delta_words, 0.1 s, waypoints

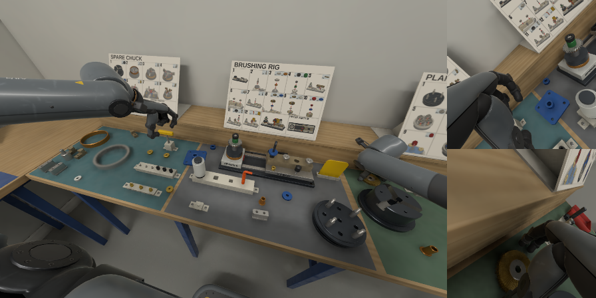R 644 523 396, 0 100 -1, 100 0 10, 84, tips 17 -4 123, 28 97 125, 6 97 125, -13 40 67. L -211 310 438, 0 100 0, -43 0 -90, 30, tips 17 -15 108, 27 -78 109, 6 -44 75, -13 -41 66. Base. Head 15 42. Camera 1399, 0 67 74, 100 0 0

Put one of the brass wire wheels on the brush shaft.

R down 6 tipaway 0 close 1t500501500i500500500m500501500r500500499 L right 0 tipaway 0 open 1t500500500i500501500m500500500r500500500 B500500500 E501500
